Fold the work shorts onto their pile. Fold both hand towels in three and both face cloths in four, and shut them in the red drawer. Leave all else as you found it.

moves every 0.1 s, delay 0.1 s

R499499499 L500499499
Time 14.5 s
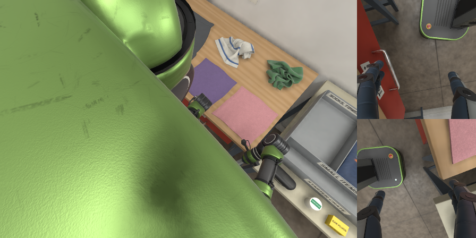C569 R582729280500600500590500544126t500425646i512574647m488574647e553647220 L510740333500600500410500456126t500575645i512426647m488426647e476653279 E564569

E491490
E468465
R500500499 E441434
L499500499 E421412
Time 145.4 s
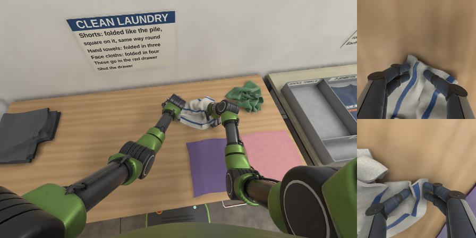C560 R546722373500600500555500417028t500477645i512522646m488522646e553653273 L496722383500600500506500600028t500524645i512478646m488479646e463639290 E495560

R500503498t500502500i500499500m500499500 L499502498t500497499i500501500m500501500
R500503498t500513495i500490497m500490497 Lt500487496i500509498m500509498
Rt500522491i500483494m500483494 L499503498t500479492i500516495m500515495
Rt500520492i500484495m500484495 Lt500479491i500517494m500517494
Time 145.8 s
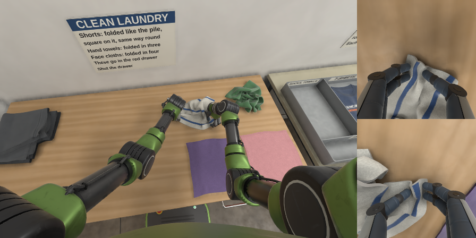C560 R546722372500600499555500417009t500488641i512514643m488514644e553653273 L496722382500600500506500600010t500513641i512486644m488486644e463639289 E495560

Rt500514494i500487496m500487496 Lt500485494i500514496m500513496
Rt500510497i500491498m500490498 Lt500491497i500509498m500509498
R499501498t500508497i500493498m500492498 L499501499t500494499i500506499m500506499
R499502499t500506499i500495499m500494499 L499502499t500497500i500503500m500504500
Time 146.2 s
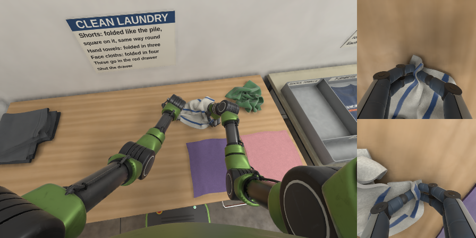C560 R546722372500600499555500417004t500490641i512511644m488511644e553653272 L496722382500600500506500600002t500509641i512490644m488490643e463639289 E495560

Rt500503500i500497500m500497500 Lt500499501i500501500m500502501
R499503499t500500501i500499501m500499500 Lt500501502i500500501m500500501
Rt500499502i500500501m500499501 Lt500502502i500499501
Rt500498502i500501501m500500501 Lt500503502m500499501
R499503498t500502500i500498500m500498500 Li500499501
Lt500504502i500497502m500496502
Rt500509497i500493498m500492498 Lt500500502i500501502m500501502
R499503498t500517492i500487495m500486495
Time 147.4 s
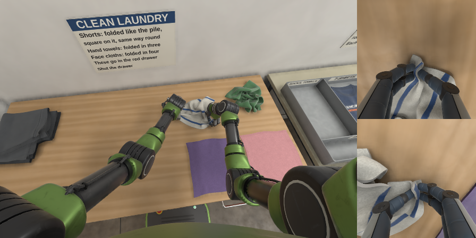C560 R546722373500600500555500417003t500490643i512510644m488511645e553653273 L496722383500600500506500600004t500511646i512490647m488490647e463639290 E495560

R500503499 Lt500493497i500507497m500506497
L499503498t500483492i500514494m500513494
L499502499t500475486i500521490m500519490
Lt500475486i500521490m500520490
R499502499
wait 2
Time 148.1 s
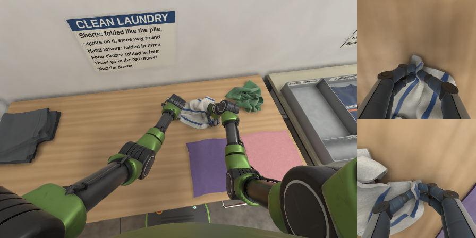C560 R546722373500600499555500417003t500490643i512510644m488511645e553653273 L496722383500600500506500600001t500509645i512492646m488492646e463639289 E495560

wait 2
R500498499 L499497498500499500500
R500493499501501500500 L498492497
R501488499 L498488497500498500500
R501485499 L498485497500498500500
R501484499500501500500 L499483497500497500500
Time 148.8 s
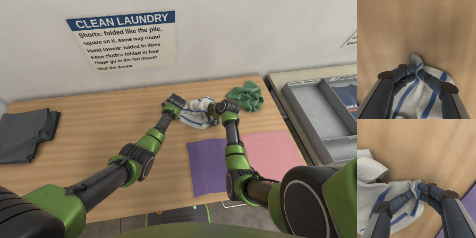C560 R546720372500600500555500416003t500490643i512510644m488510645e553653271 L495719381500600500504500600000t500509645i512492646m488492646e462640286 E495560

R500484500500502500500 L499484497
R500484500 L499484497500497500500
R500484500 L499485497
R501484500500501500500 L499485497500498500500
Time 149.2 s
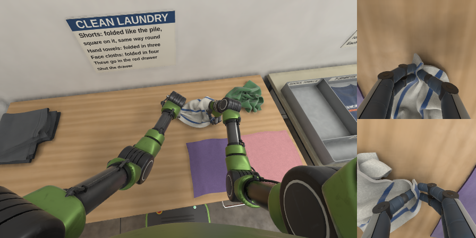C560 R546715372500600500553500415003t500490643i512510644m488510645e553653271 L495714381500600500501500600000t500509645i512492646m488492646e462642285 E495560

R501485500 L498485497500498500500
R500489500501501499500 L499489498
L499494498
hold
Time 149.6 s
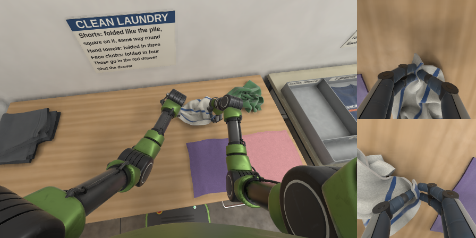C560 R547711373500600500553500415003t500490643i512510644m488510645e553654271 L495710381500600500499500600000t500509645i512492646m488492646e461642284 E495560

hold
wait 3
R499499498 L499499498
R499499497
hold
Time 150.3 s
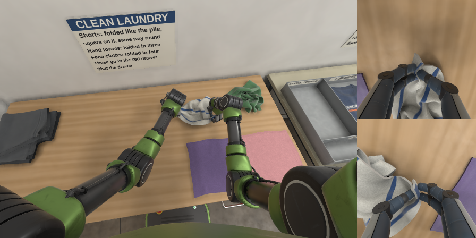C560 R547711372501600501552500415003t500490643i512510644m488510645e553654270 L495710380500600500499500600000t500509645i512492646m488492646e461642284 E495560

L499499499
R499499499
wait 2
R499487502501501501500 L496487497502497500500
R498475504503502501500 L493475496504495501500
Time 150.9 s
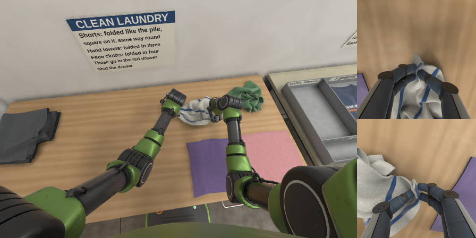C560 R547710372501600501552500415003t500490643i512510644m488510645e552654270 L495710380500600500499500600000t500509645i512492646m488492646e461643283 E495560

R497465506505502501500 L491466494505494501500
R496462506505502501500 L490464494505494501500
R496462506505502501500 L490464494505493500500
R497462507505502501500 L490463495506493500500
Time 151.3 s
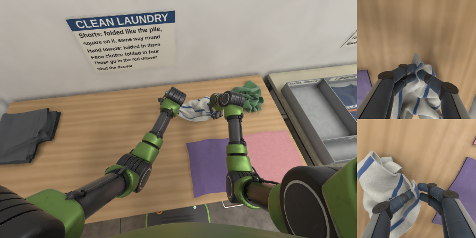C560 R546700375499600506551505414003t500490643i512510644m488510645e552654270 L492699379499600505492495600000t500509645i512492646m488492646e459646279 E495560

R496462507505502501500 L490463496506493500500
R496462507505502501500 L490463496506493500500
R496462506506502502500 L490463496505493501500
R496462505506502502500 L491463496505494501500
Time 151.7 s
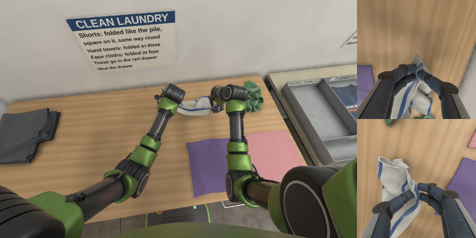C560 R545687377498599511548511413003t500490643i512510644m488510645e552653271 L489687378499599512484488598000t500510645i512493646m488492646e458647275 E495560

R495462505506502501500 L491462497505495500500
R495462506505501501500 L491462497506495500500
R494462506505501501500 L490462497506495500500
R494462506505501501500 L491463498506495500500
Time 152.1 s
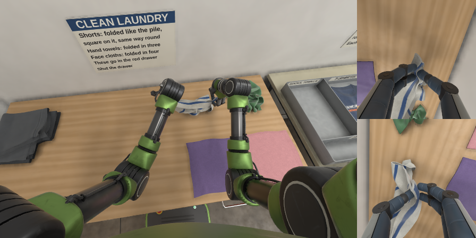C560 R543675380497598518547517413003t500490643i512510644m488510645e552653274 L486674378497598519478481596000t500510645i512493646m488492646e458648274 E495560

R493462505506501501500 L491463498505495500500
R493462505506501501500 L492462498505495500500
R493462504506501501500 L492462497506496500500
R494462504505501501500 L492462497506496500500
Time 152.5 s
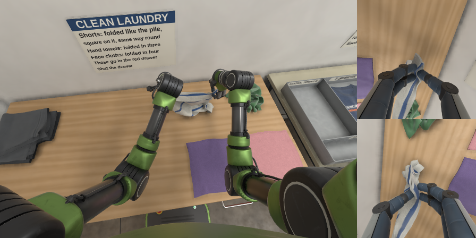C560 R541662382496597524546523414003t500490643i512510644m488510645e552652277 L483662377496597524473476593000t500510645i512493646m488493646e458647275 E495560

R494462504506501501500 L492462498506496500500
R494462504506501501500 L493462498505495500500
R494462504506501501500 L493462498506495500500
R495461504506501501500 L494462498506496500500
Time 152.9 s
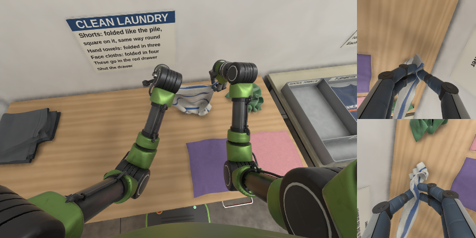C560 R539650384495595531544530415003t500490643i512510644m488510645e551650281 L481649377495595531468469590000t500510645i512493646m488493646e459646277 E495560

R495461502506500501500 L494462498506497500500
R495461502506500501500 L495462499506498500500
R495462502506500501500 L495462499506498500500
R495462502506500501500 L495462499506498500500
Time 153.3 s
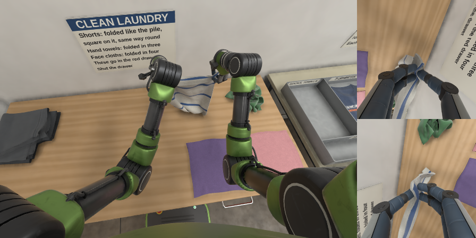C560 R538637385494593537544536417003t500490643i512510644m488510644e551648286 L479637377494593537465463586000t500510645i512493646m488493646e461645280 E495560

R496462502506500501500 L495461499506499500500
R496461502506500501500 L495461499506499501500
R496461501506499501500 L495462500507499501500
R496461501507499500500 L496461500507498501500
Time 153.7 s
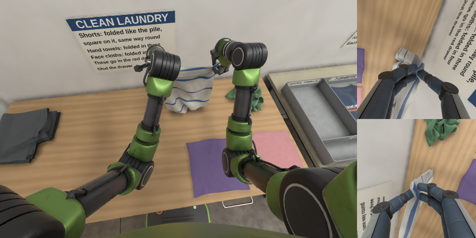C560 R536624387493590543543542420003t500490643i512510644m488510644e550646292 L478624377493590543464457583000t500510645i512493646m488493646e463642283 E495560

R496462500507499500500 L496462500507498500500m500518491
R496461501507500501500 L497461500506498500500
R496461500506500501500 L496462501506499500500
R496463500506500501500 L497463501506499500500
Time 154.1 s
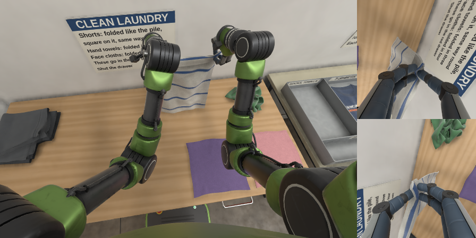C560 R535611387492586550544548424003t500489643i512509644m488509644e549642298 L477611378492586550463451579000t500510645i512494646m488493646e465639288 E495560

R497474500 L497474500
hold
L499495499
L499498499501500500500
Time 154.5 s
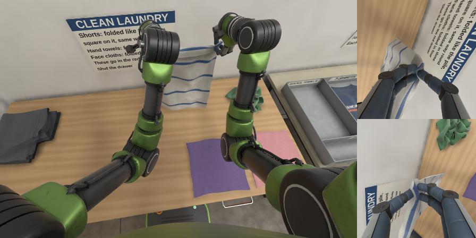C560 R535603388492584553543551426003t500489643i512509644m488509644e549640301 L476603378492584553462448577000t500510645i512494646m488493646e467637291 E495560

hold
R500499498
hold
hold
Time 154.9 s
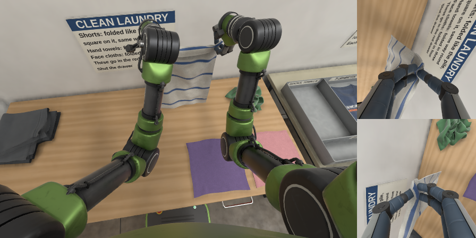C560 R535603388492584554543551426003t500489643i512509644m488509644e549640301 L476603379492584554462447576000t500510645i512494646m488493646e466637291 E495560

hold
hold
hold
hold
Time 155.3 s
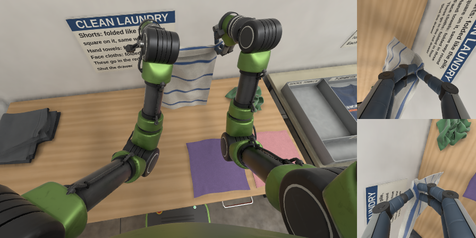C560 R535603388492584553543551426003t500489643i512509644m488509644e549640301 L476603379492584554462447576000t500510645i512494646m488493646e466637291 E495560

hold
hold
hold
hold
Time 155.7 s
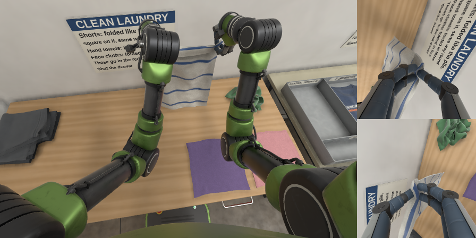C560 R535603388492584553543551426003t500489643i512509644m488509644e549640301 L476603379492584554462447576000t500510645i512494646m488493646e466637291 E495560

hold
hold
hold
hold
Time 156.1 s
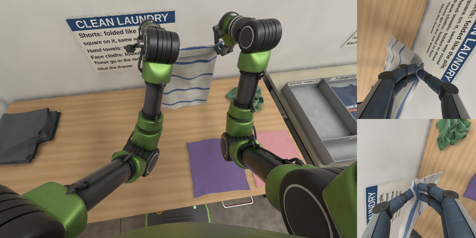C560 R535603388492584553543551426003t500489643i512509644m488509644e549640301 L476603379492584554462447576000t500510645i512494646m488493646e466637291 E495560

hold
hold
hold
hold
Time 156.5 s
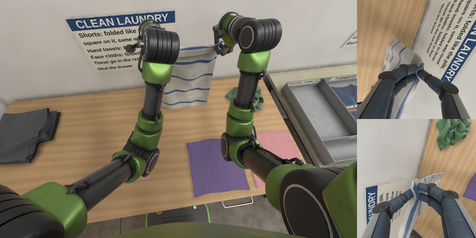C560 R535603388492584553543551426003t500489643i512509644m488509644e549640301 L476603379492584554462447576000t500510645i512494646m488493646e466637291 E495560

hold
B498504500
B496510500
B492517500
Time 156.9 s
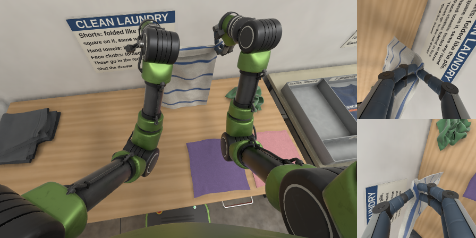C560 R534604388491584553543551426003t500489643i512509644m488509644e547640300 L476603378492584554463447576000t500510645i512494646m488493646e465637290 E495560

B489523500
B486530500
B484537500
B481543500
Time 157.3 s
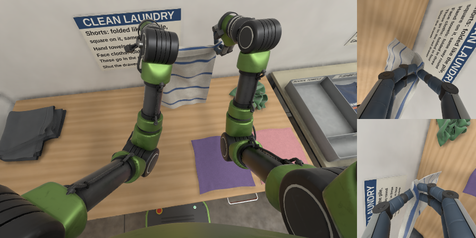C560 R534603387492584553543551426003t500489643i512509644m488509644e546640300 L475603378492584554462447576000t500510645i512494646m488493646e463637289 E495560

B478547500
B476552500
B474556500
B473559499
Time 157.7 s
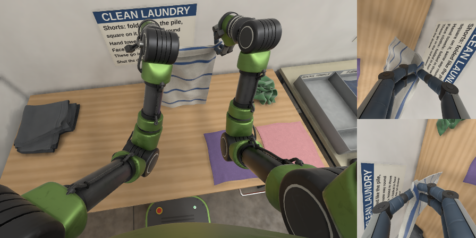C560 R534603387492584553543551426003t500489643i512509644m488509644e545640299 L476603378492584554462447576000t500510645i512494646m488493646e463637288 E495560

B472562499
B471564500
B470565500
B470565500
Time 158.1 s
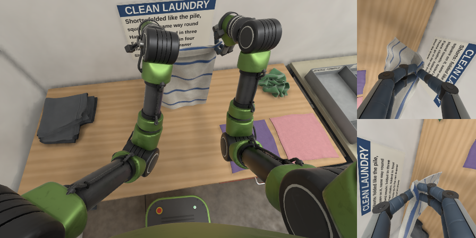C560 R535603388492584553543551426003t500489643i512509644m488509644e546640299 L476603379492584554462447576000t500510645i512494646m488493646e463637289 E495560

B471565500
L500499498 B471564500
B472562500
B473559500
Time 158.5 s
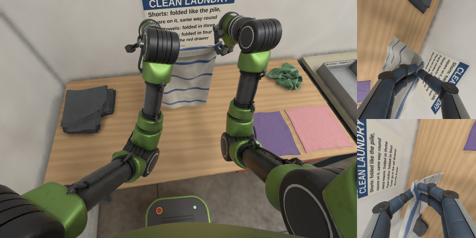C560 R535603388492584553543551426003t500489643i512509644m488509644e546640300 L476603379492584554462447576000t500510645i512494646m488493646e464637289 E495560

R500499499 B475555500
B476551500
B478547500
B481542499
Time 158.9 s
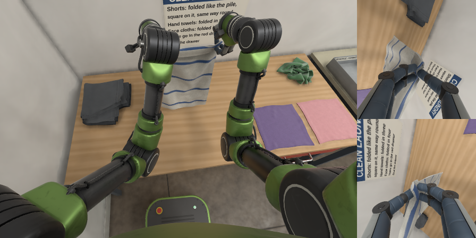C560 R535603388492584554543551426003t500489643i512509644m488509644e547640300 L476603379492584554462447576000t500510645i512494646m488493646e465637290 E495560

B484536499
B487529500
B489523500
B492516500
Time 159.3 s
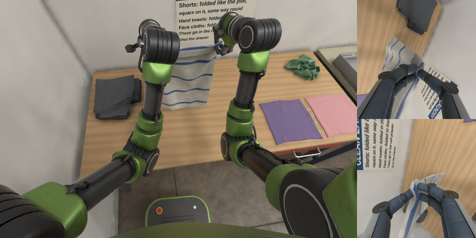C560 R535603388492584554544551426003t500489643i512509644m488509644e549640301 L476603379492584554462447576000t500510645i512494646m488493646e467637291 E495560

B496509500
hold
hold
hold
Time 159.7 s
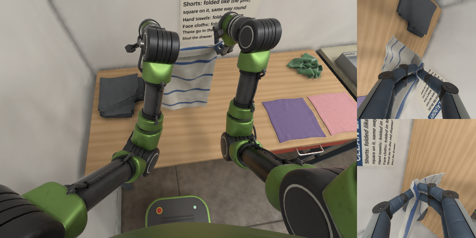C560 R535603388492584554543551426003t500489643i512509644m488509644e550640302 L476603379492584554462447576000t500510645i512494646m488493646e467637291 E495560

hold
hold
hold
hold
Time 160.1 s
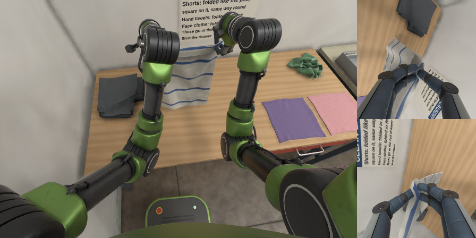C560 R535603388492584553543551426003t500489643i512509644m488509644e549640301 L476603378492584554462447576000t500510645i512494646m488493646e466637290 E495560

hold
hold
hold
hold
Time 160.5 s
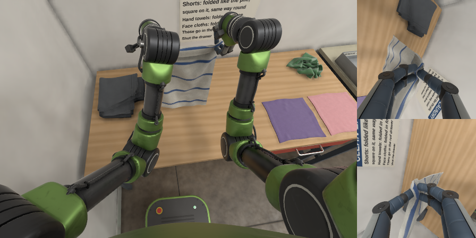C560 R535603388492584553543551426003t500489643i512509644m488509644e549640301 L476603379492584554462447576000t500510645i512494646m488493646e466637291 E495560

hold
hold
hold
hold
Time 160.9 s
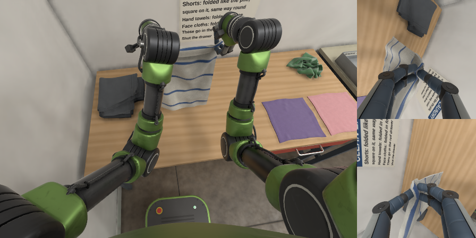C560 R535603388492584553543551426003t500489643i512509644m488509644e549640302 L476603379492584554462447576000t500510645i512494646m488493646e467637291 E495560

hold
hold
hold
hold
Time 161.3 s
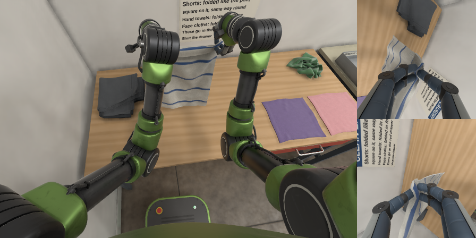C560 R535603388492584553543551426003t500489643i512509644m488509644e549640301 L476603379492584554462447576000t500510645i512494646m488493646e466637291 E495560

hold
hold
hold
hold
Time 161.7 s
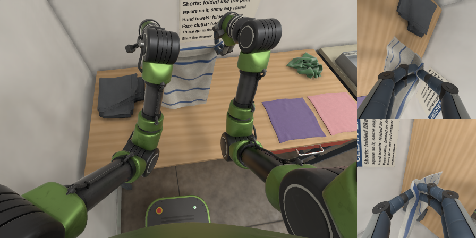C560 R535603388492584553543551426003t500489643i512509644m488509644e549640301 L476603379492584554462447576000t500510645i512494646m488493646e467637291 E495560

R500510499499500500500 L499510500499500500500
R500521500 L499521501498500500500
R500529501498501500500 L499530501498500499500
R500531501498501500500 L499531501498500499500
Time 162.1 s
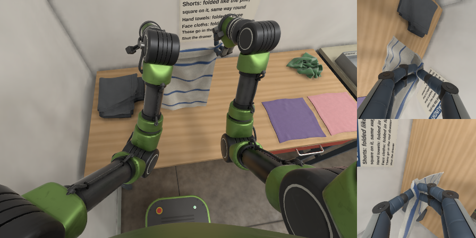C560 R535607388492585553543551425003t500489643i512509644m488509644e549642298 L476607379492585553462448577000t500510645i512494646m488493646e465639288 E495560

R500531500497501500500 L499531500497500499500
R500530498 L500530499497500499500
R500529495498500499500 L500530495497500499500
R501529491497500499500 L501529491497500500500
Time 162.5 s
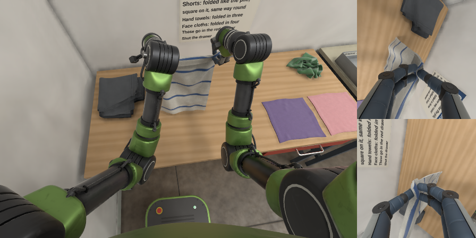C560 R535618388492586550543548423003t500489643i512509644m488509644e550646292 L476618379493587550462452579000t500510645i512494646m488493646e463642284 E495560

R501527486497500499500 L501527485497500500500
R502525481497500500500 L502525481
R503522477498500500500 L502522477498500499500
R503519475498500500500 L503519475498500499500
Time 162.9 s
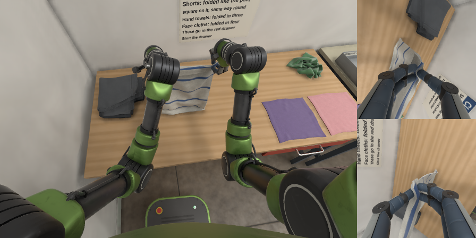C560 R536627384493588547543545422003t500489643i512509644m488509644e550649283 L477627375493588547462454580000t500510645i512494646m488493646e460646277 E495560

R504517473498500500500 L503517473
R504515471498500500500 L504516471498500500500
R504515471498500499500 L504515471497500500500
R503515471498500499500 L503515471
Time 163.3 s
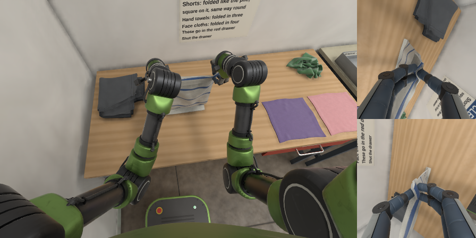C560 R537633375493589545543543421003t500489643i512509644m488509644e551653274 L478634366494589545462456581000t500510645i512494646m488493646e458650269 E495560

R503517473497500499500 L503517473497499499500
R503519474497500500500 L503519474497499499500
R503520475497500500500 L503520476497500499500
R503521476497500500500 L503521476497500500500
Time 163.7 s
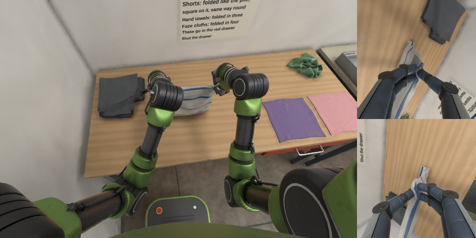C560 R538640367494590542544541420003t500490643i512509644m488509644e551655264 L480640358494591542461459582000t500510645i512494646m488493646e456652262 E495560

R503522477497500499500 L503522476497500500500
R503523477497500499500 L503522477497500500500
R503524478497500499500 L503524478497500499500
R502523479497500500500 L502523480497500499500
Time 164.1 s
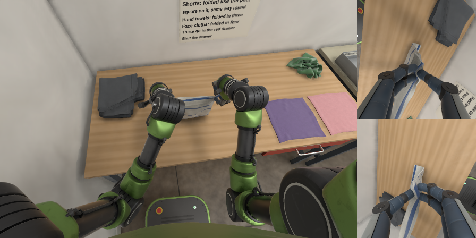C560 R539647359494592539544538418003t500490643i512509644m488510644e552656254 L481647350494592539461462584000t500510645i512494646m488493646e452654255 E495560

R501516485 L501517485
hold
hold
R500500499
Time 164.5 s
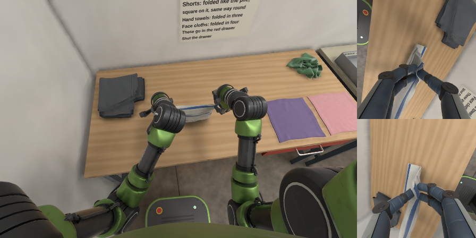C560 R540653355494593537544536418003t500490643i512510644m488510644e552656249 L481653346495593537461464585000t500510645i512493646m488493646e450655252 E495560

hold
hold
hold
hold
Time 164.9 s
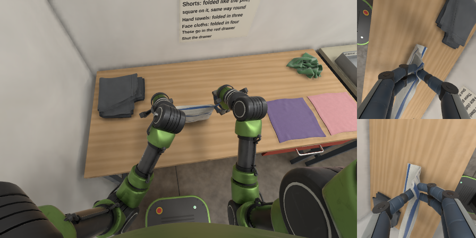C560 R540653355494593537544536418003t500490643i512510644m488510644e552656248 L481653346495593537461464585000t500510645i512493646m488493646e450655251 E495560

hold
hold
hold
hold
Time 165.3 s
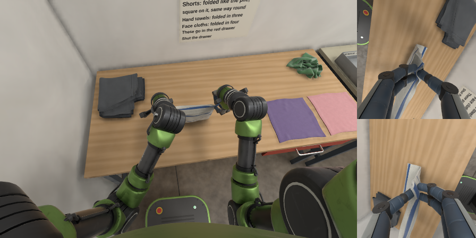C560 R540653355494593537544536418003t500490643i512510644m488510644e552656249 L481653346495593537461464585000t500510645i512493646m488493646e450655251 E495560

hold
hold
hold
hold
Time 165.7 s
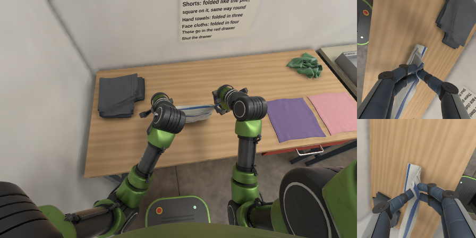C560 R540653355494593537544536418003t500490643i512510644m488510644e552656249 L481653346495593537461464585000t500510645i512493646m488493646e450655251 E495560

hold
hold
hold
hold
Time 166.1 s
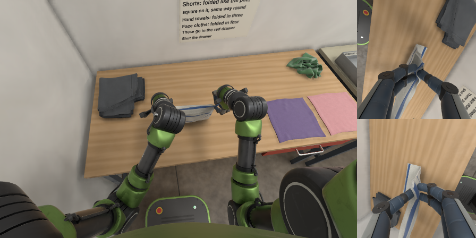C560 R540653355494593537544536418003t500490643i512510644m488510644e552656249 L481653346495593537461464585000t500510645i512493646m488493646e450655251 E495560

hold
hold
R499507504 L499507504
R499515510499500499500 L498515510499500500500
R498521515498501499500 L497521514498500500500
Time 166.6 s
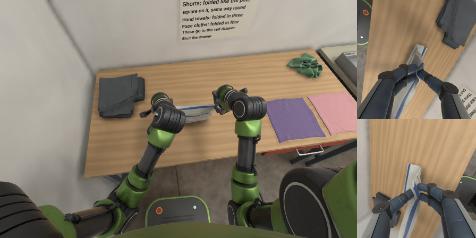C560 R540655356494593537544535417003t500490643i512510644m488510644e552656249 L481655347495593537461464585000t500510645i512493646m488493646e450655252 E495560

R498523516 L497523516498500500500
R498523517498500500500 L497523517498500500500
R498522517498500500500 L497522517498500500500
R498521517498500500500 L497521517498500500500
